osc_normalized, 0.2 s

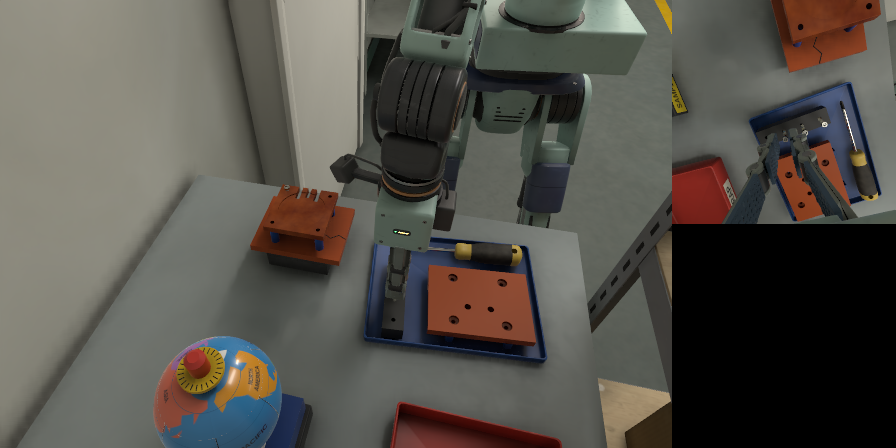R 551 -223 83, 1 0 -100, -99 10 -1, 18. Base. Camera 902 -241 589, -65 -12 -75, -14 99 -3

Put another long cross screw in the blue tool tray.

[0.001, 0.000, 0.005, 0.000, 0.000, 0.000, 0.67, 0.000, 0.000, 0.000]
